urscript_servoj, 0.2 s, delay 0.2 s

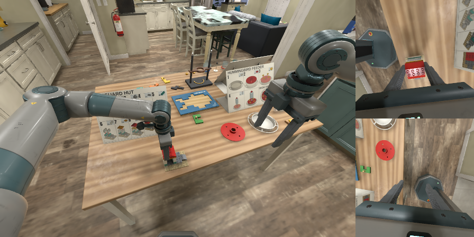R joints 103 62 -85 132 -75 98 -34, 435 -300 348, 0 0 -100, -97 -26 0, 78. L joints 82 25 -100 113 -102 81 14, 507 60 117, 0 0 -100, 97 25 0, 63. Torso joints 766. Base. Head 0 45. Camera 137 -1 714, 71 0 -71, 0 -100 0
servoj([1.7895, 1.0837, -1.4839, 2.3057, -1.3118, 1.7088, -0.5911]) # right
rq_move(100) # right
servoj([1.4331, 0.4346, -1.7486, 1.9655, -1.7806, 1.4072, 0.2430]) # left
rq_move(130) # left
set_torso([0.766])
set_base([0.000, 0.000, 0.0000])
set_head([0.0010, 0.7814])

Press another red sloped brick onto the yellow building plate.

servoj([1.4282, 0.4345, -1.7513, 1.9622, -1.7861, 1.4039, 0.2413]) # left
rq_move(150) # left
